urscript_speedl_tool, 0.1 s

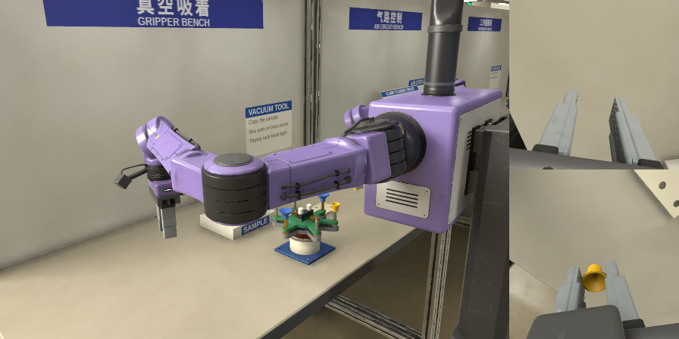R 318 435 1273, 1 100 0, -16 0 99, 25. L -207 388 854, 0 100 0, -41 0 91, 35. Base. Camera 585, -1 29 96, 100 3 0

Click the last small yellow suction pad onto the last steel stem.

speedl(in_tool([0.142, -0.184, -0.049, 0.00, 0.00, 0.00]), a=5) # right
rq_move(254) # right
speedl(in_tool([0.000, 0.000, 0.000, 0.00, 0.00, 0.00]), a=5) # left
rq_move(161) # left
set_base([0.000, 0.000, 0.00])
